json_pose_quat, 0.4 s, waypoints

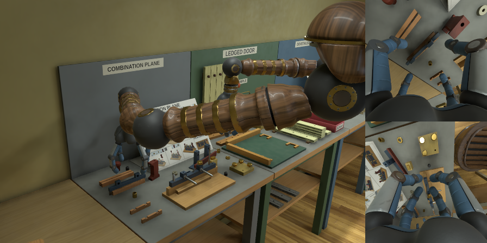R 705 -55 210, 0 1 -100, -64 77 1, 33, tips 0 -26 178, 26 0 179, 0 26 178, -27 0 179. L 834 354 114, 0 0 -100, 13 -99 0, 129, tips 0 75 179, 74 0 179, 0 -74 179, -74 0 179. Base. Camera -265 896 728, 76 -55 -33, -58 -81 1
{"right": {"position": [0.705, -0.055, 0.210], "rotation": [0.001, -0.339, 0.941, 0.003], "gripper": 0.033, "thumb": [0.000, -0.026, 0.178], "index": [0.026, 0.000, 0.179], "middle": [0.000, 0.026, 0.178], "ring": [-0.027, 0.000, 0.179]}, "left": {"position": [0.834, 0.354, 0.114], "rotation": [0.001, 0.998, 0.066, -0.001], "gripper": 0.129, "thumb": [0.000, 0.075, 0.179], "index": [0.074, 0.000, 0.179], "middle": [0.000, -0.074, 0.179], "ring": [-0.074, 0.000, 0.179]}, "base": [0.000, 0.000, 0.000]}

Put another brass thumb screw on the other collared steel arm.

{"right": {"position": [0.706, -0.109, 0.151], "rotation": [-0.003, -0.385, 0.923, 0.001], "index": [0.027, 0.000, 0.179], "middle": [0.000, 0.026, 0.179], "ring": [-0.026, 0.000, 0.179]}, "left": {"position": [0.834, 0.354, 0.115], "index": [0.075, 0.000, 0.179]}}
